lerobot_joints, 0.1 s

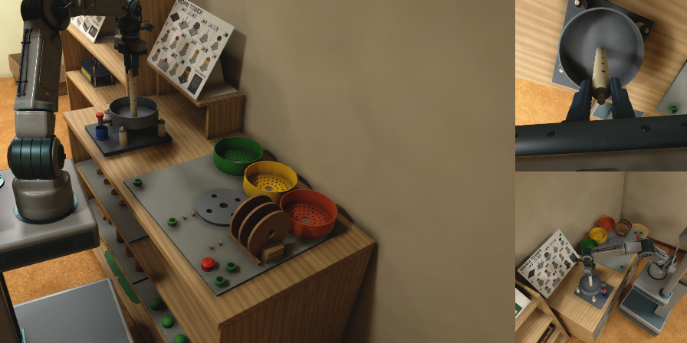R joints -71 34 -35 77 20 75 5, 432 433 265, 0 0 -100, 51 -86 0, 23. Torso joints 448. Camera 22 -1099 942, 45 69 -57, 87 -48 11
{"j1.pos": -71.4, "j2.pos": 34.3, "j3.pos": -35.4, "j4.pos": 76.9, "j5.pos": 19.6, "j6.pos": 74.8, "j7.pos": 5.0, "grip.pos": 21, "t1.pos": 448.2}

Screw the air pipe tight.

{"j1.pos": -74.5, "j2.pos": 35.6, "j3.pos": -40.7, "j4.pos": 77.2, "j5.pos": 22.9, "j6.pos": 75.5, "j7.pos": 31.3, "grip.pos": 11, "t1.pos": 448.2}
